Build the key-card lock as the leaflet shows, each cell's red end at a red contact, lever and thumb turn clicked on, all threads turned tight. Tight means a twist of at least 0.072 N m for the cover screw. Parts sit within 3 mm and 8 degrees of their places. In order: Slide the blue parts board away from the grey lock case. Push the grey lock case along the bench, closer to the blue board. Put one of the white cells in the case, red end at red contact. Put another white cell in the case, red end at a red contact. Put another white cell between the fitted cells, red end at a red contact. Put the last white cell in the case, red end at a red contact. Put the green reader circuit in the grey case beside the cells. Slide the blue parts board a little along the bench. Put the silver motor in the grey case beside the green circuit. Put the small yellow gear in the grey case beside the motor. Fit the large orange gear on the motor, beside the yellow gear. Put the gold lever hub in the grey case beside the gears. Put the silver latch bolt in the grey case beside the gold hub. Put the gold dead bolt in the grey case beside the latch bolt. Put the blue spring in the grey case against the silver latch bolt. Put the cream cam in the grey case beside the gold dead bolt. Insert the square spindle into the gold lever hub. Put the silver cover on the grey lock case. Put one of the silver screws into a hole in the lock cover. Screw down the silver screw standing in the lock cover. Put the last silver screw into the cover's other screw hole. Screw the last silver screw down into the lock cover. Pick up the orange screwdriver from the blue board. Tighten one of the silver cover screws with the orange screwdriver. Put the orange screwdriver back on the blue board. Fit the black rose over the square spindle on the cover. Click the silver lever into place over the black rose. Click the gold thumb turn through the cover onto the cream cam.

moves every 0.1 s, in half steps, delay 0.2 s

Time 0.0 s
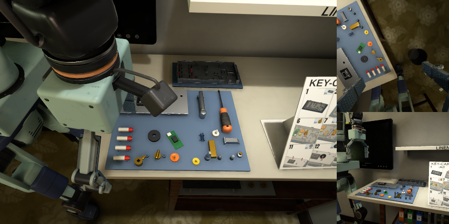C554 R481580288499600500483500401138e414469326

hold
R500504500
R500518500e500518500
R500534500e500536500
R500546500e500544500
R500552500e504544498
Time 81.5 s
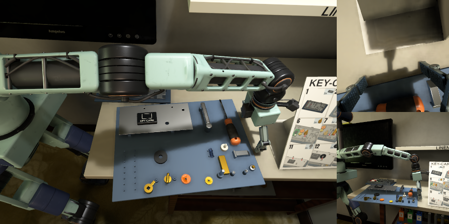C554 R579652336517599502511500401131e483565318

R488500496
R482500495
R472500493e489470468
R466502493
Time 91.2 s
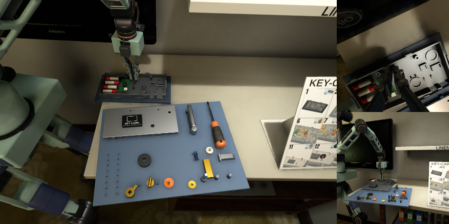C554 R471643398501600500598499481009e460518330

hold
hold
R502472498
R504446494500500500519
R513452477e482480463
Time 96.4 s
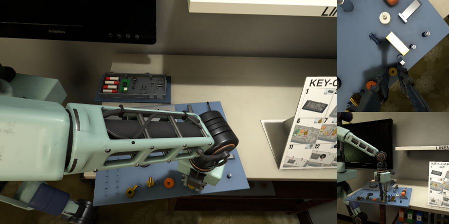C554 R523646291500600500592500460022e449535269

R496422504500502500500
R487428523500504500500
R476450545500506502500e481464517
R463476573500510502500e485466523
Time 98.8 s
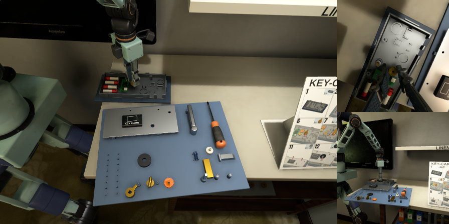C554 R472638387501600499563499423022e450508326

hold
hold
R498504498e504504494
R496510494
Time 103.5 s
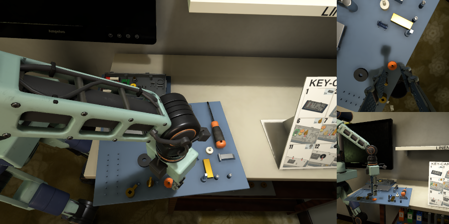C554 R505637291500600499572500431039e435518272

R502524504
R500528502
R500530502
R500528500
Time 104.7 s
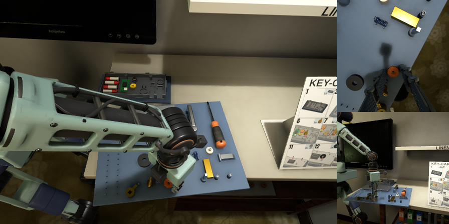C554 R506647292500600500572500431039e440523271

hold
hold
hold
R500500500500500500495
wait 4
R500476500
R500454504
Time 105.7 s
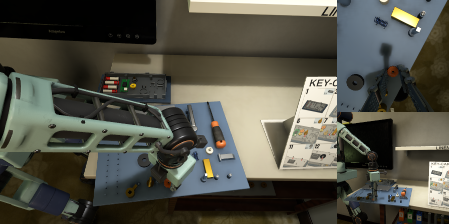C554 R506646292500600500572500431028e440523271

R491460522500498500500e484480509
R484480545500494500500
R475492575500492500500
R466492601500490502500
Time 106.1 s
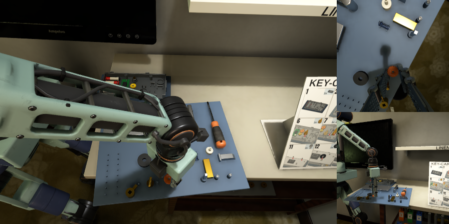C554 R505640294500600500573500431028e437519272

R461492611500488502500e512476545
R459492614500486500500e512480545
R459492614502486500500e514482547
R461492614502488500500e518484549
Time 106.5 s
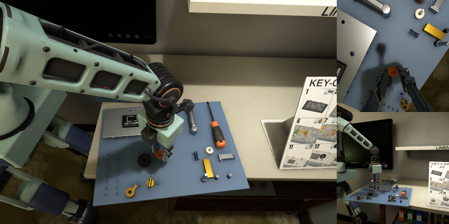C554 R498638314500600499578499437028e438513281

R461492614502488502500e522488551
R459492616502486502500e524492555
R459492614500486500500e524494555
R459492612500488500500e526498557
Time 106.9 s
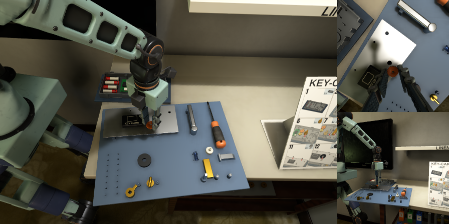C554 R490636340501600499584499445028e442509293

R461492612502488500500e528502559
R461492614502488500500e527506563
R461492612502488500500e527510565
R461494609502488500500e527512567
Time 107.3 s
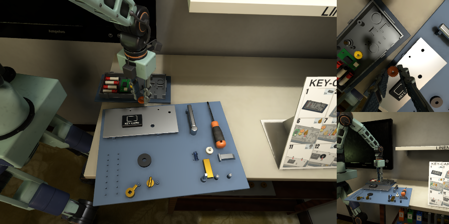C554 R481634365501600499589499454028e448509307

R468496591502490500500e524514557
R477504569502492500500
R486522537
R495536514500498500500
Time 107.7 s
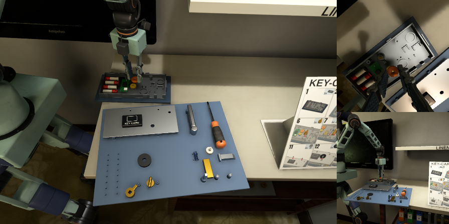C554 R473633388501600499592498461028e453511321

R498526502
R500508500
hold
hold
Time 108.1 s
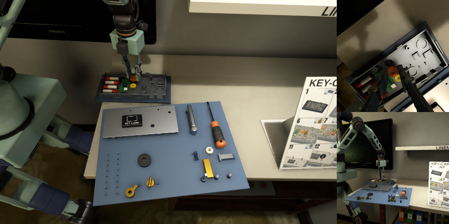C554 R471638394501600499593499464028e457514327

R498506496502500500500
R496510494
R498508496
R500504500
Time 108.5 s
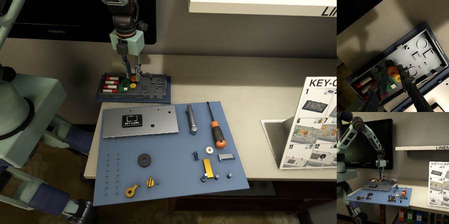C554 R471639393501600499593499464028e457514326

R500506500
R500508500
R500508500
R500508500
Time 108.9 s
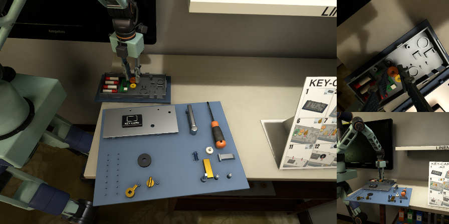C554 R471640393501600500593499464028e457515326

hold
hold
hold
R500500500500500500510
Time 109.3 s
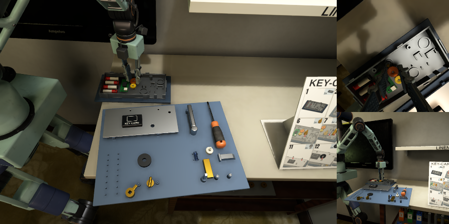C554 R471642393501600500593499464028e458515327

R500500500500500500507
hold
hold
hold
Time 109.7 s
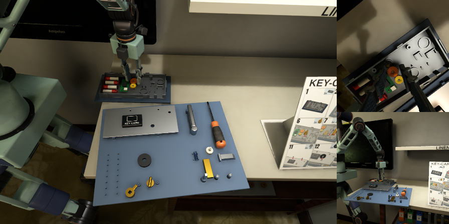C554 R471642393501600500593499464035e458515327

hold
R500470498
R500444494
R501452472500502500500
R504476448500504500500e472478453
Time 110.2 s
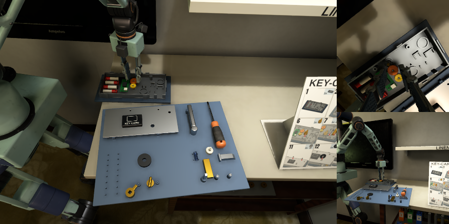C554 R471637393501600500593499464035e457514326

R507490418500506500500e467480439
R508496396500508500500e457476432
R509500386500510500500e451476432
R509500382500510502500e449480434
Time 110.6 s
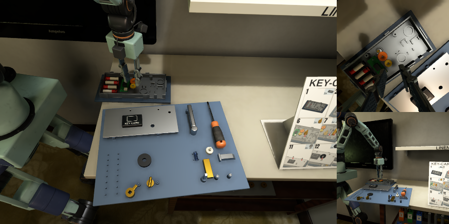C554 R472632378502600500592499460035e449508316

R509498382498510502500e447484436
R509498382498510500500
R509500382498510500500
R509500380498510500500
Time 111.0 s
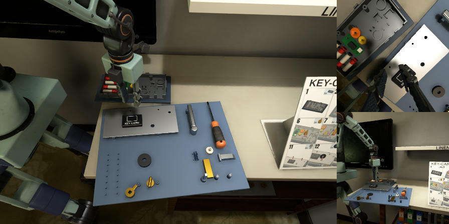C554 R474632353501600500588499453035e437503301

R511498382498510500500e450500448
R509498380498510502500
R511500380498510502500
R509500382498510500500
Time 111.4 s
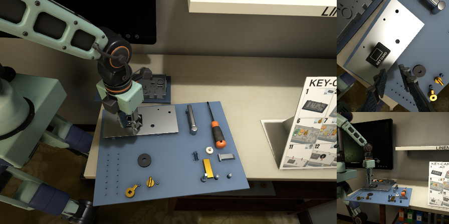C554 R475631327501600501585500447035e425502288

R509498382498510500500
R509498386498510500500e466516461
R508498396496510500500e471516465
R507502416496508500500
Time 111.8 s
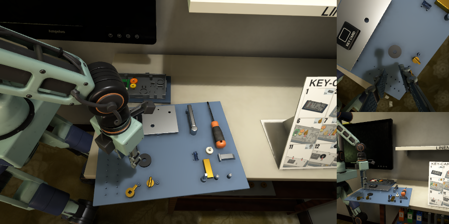C554 R477631300500600501580500441035e415504278

R504512448498504500500
R503524476
R502518492
hold
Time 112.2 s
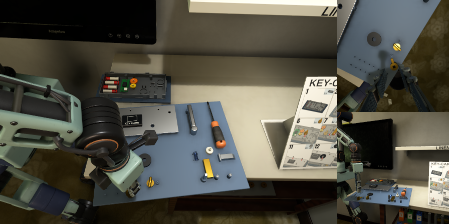C554 R478633285500600500578500437035e411508271

hold
hold
hold
R500514500
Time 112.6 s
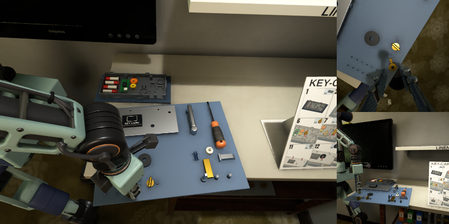C554 R478635284500600499578500437035e412509270

R498528500
R498540500
R498540500
R500530500
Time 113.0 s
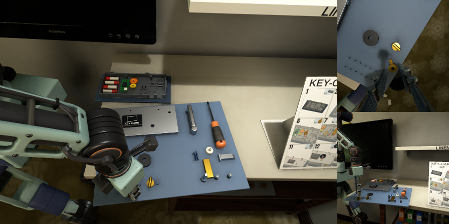C554 R478639284500600499578500437035e414510269

R500516500
R500506500
R500502500
hold
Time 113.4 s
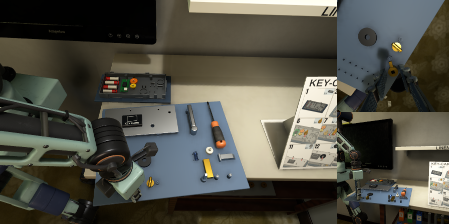C554 R478645284500600499578500437035e418513268

R500500500502498500485
hold
R500500500500500500500
hold
hold
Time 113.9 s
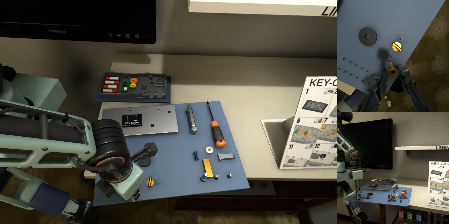C554 R478645284500600500578500438025e417513267

R500500498500500500495
hold
R500500500
hold
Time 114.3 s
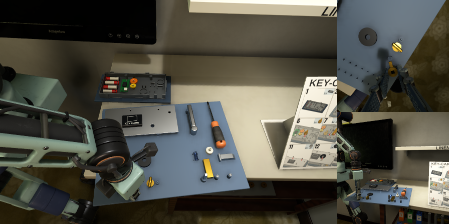C554 R478645284500600500578500437024e418513267

hold
R500476500
R500454506e474482511
R501462530500494500500
R502484556500488500500
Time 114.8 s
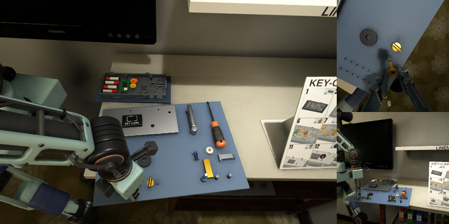C554 R478641284500600500578500437024e416512268

R502492590500484502500
R503490614500478500500
R503490628500476500500e546492540
R503490630502476500500e550498538
